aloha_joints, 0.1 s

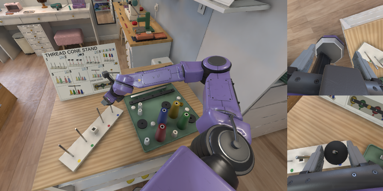R joints 99 65 73 119 45 60 31, 558 -208 137, 58 19 -79, 31 -95 0, 56. L joints 136 67 55 119 74 109 -134, 427 278 228, 0 0 -100, 56 -83 0, 94. Torso joints 688. Base. Camera 108 -53 643, 50 -45 -74, -67 -74 0
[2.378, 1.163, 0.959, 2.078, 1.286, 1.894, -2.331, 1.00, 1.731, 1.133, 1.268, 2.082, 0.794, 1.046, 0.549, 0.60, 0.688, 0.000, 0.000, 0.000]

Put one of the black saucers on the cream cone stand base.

[2.377, 1.161, 0.959, 2.077, 1.287, 1.893, -2.330, 1.00, 1.642, 1.108, 1.228, 2.050, 0.694, 0.953, 0.645, 0.49, 0.688, 0.000, 0.000, 0.000]
